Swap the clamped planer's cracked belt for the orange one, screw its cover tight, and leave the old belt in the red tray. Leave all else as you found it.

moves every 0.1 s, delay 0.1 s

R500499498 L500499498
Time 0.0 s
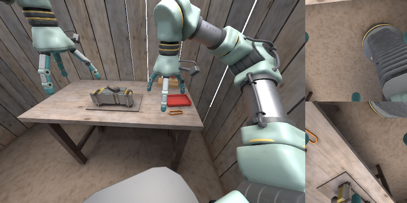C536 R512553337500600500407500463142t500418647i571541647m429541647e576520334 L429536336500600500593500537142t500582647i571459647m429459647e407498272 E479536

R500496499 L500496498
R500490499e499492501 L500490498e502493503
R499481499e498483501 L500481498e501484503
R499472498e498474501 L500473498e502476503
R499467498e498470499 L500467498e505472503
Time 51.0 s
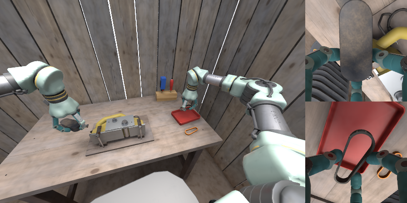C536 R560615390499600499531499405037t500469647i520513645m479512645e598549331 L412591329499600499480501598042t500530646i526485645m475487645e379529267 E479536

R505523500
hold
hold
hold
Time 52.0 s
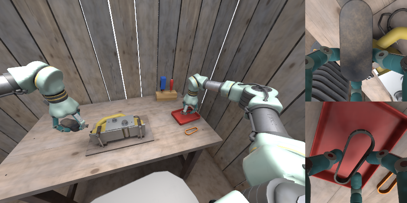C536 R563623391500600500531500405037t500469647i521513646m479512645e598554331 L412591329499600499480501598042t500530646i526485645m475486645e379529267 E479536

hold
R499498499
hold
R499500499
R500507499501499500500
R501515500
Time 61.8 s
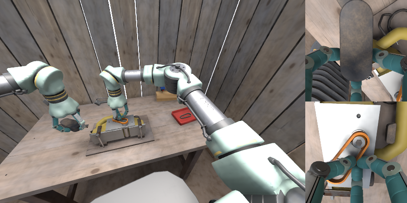C536 R454603355499600496524504597002t500491647i507506646m493506646e523537339 L412591329499600499480501598042t500530646i526485645m475486645e380529267 E479536

Rt500498500i502501500m498501500
R501501498t500497500i503501500m497501500
Rt500496500i504502500m496502500
Rt500492499i507503500m493503500
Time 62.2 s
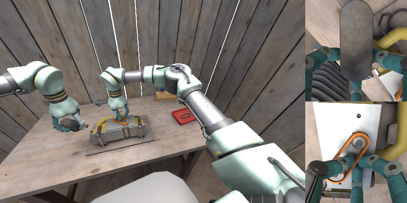C536 R455604355500600496524504597007t500488647i509507646m491507646e523537339 L412591329499600499480501598042t500530646i526486645m475486645e380529267 E479536

R501498499t500494500i505502501m494502501
hold
Ri502500500
Ri501500500
hold
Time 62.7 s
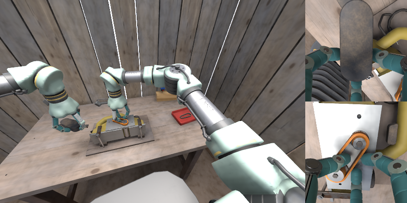C536 R454603355499600496524504597020t500482647i515509646m485509647e523537339 L412591329499600499480501598042t500530646i526486645m475486645e380529267 E479536

hold
hold
hold
R503499499
R504499499
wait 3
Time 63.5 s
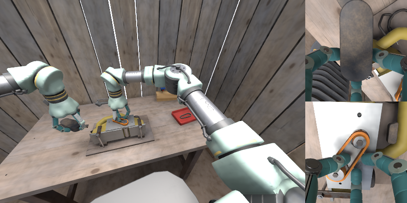C536 R455604355499600496524504597020t500482647i515509647m485509647e524537339 L412591329499600499480501598042t500530646i526486645m475486645e380529267 E479536

R501499499 E501501
E516509
E542522
E566535
E572538
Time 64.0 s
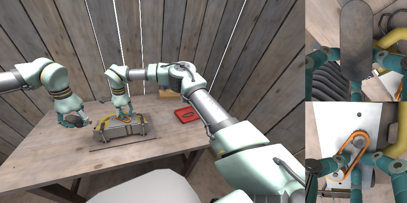C538 R462603358499600496529504596020t500482647i515509647m485509647e530537338 L418590334499600499485501599042t500530646i526486645m475486645e382528274 E482538

E555529
hold
hold
hold
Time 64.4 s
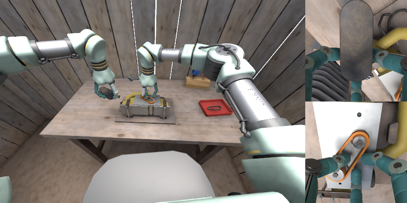C546 R495601365498600496552504585020t500482647i515509647m485509647e556534329 L446588353499600499510501599042t500530646i526486645m475486645e397526304 E496545

hold
hold
hold
R501493499
R501488499
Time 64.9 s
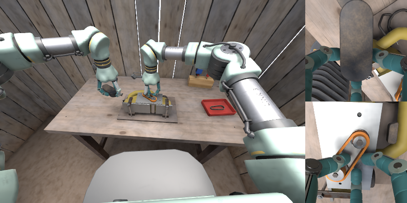C546 R497600365498600496553504585020t500482647i515509647m485509647e557534328 L448587354499600499512501599042t500530646i526486645m475486645e398525305 E497546

R503483499
R506482500 L503498499
R519483504 L515499499
R533486509 L529499500
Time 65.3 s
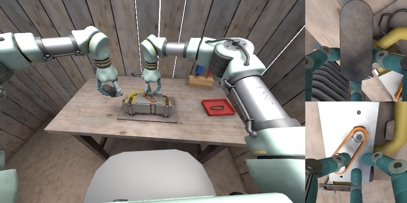C546 R498595365498600496553504585020t500482647i515509647m485509647e557532328 L448587354499600500512501599042t500530646i526486645m475486645e398525306 E497546

R548491514 L546500501
R556496517 L557500502
R560501518 L564500502
R560505518 L565501502
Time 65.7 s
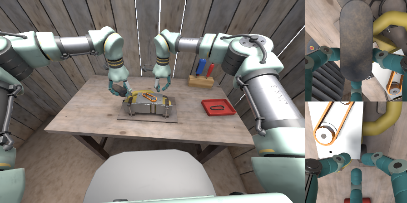C546 R513593371498600496553504585020t500482647i515509647m485509647e566529326 L463588355499600499512501599042t500530646i526486645m475486645e407525311 E497546

R559506518 L564501502
R557506517 L563503501
R549505514 L561505501
R539504511 L557508501500501500500
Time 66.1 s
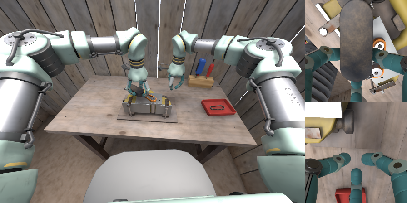C546 R533595377498600496553504585020t500482647i515509647m485509647e577531324 L485589356498600499512501599042t500530646i526486645m475486645e424526318 E497546

R524502506 L545511501
L530513500
L515510499
hold
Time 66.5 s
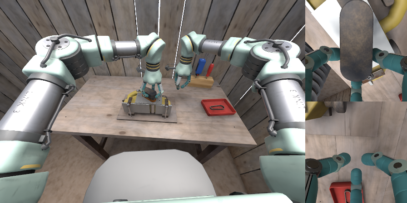C546 R541597380498600496553504585020t500482647i515509647m485509647e581532323 L500593357498600499513501599042t500530646i526486645m475486645e439529321 E497546

hold
hold
hold
hold
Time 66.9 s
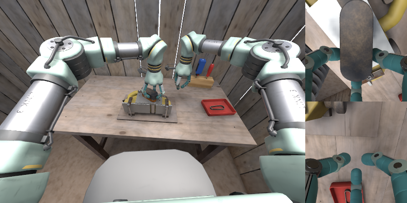C546 R541596380498600496553504585020t500482647i515509647m485509647e582532323 L501594357498600499513501599042t500530646i526486645m475486645e441530321 E497546

hold
R498499498 L498498499
R497499498 Lt501470485i467527474m526516486
hold
hold
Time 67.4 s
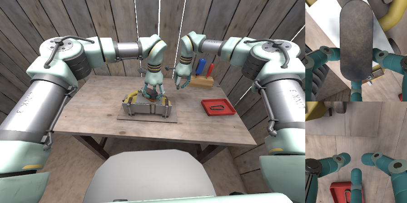C546 R541596380498600496553504584020t500482647i515509647m485509647e582532323 L501594357498600499513501599042t500530646i526486645m475486645e441530321 E497546

hold
hold
L498501497500498500500
L497504496500497499500
L497509497
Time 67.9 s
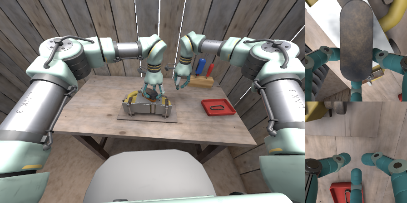C546 R541597380498600496553504585020t500482647i515509647m485509647e582532323 L501594357498600499512501599042t500530646i526486645m475486645e441530321 E497546

L497512498
L498511498
L499508498
L500505498
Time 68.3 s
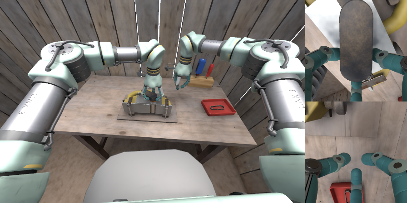C546 R541597380498600496553504585020t500482647i515509647m485509647e582532323 L500598356499600499510501599042t500530646i526486645m475486645e439532322 E497546

L499507498
hold
hold
L499506499
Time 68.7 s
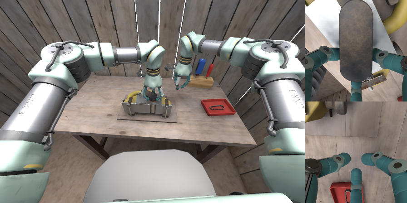C546 R541596380498600496553504585020t500482647i515509647m485509647e581532324 L500598357500600500510500599042t500530645i526485645m475486645e439533322 E497546

hold
Lt501471486i467527475m526515487
hold
hold
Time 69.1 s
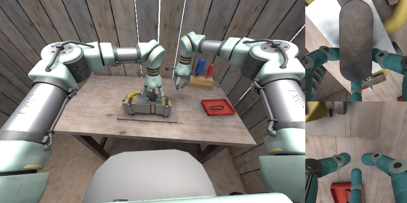C546 R541596380498600496553504585020t500482647i515509647m485509647e581532324 L500598357500600500510500599042t500530645i526485645m475486645e439533322 E497546

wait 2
L499503498
L499500498
L499498498
L499497498499500501500
L499496498499501502500
